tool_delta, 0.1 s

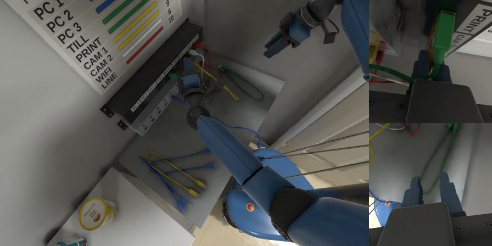R 238 447 475, -46 87 14, 29 0 96, 28. L -46 454 452, -14 0 99, 0 -100 0, 11. Base. Camera 1464, -11 90 43, 99 13 0

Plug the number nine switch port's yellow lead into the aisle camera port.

R500500500 L503501503500500500489 B500500500
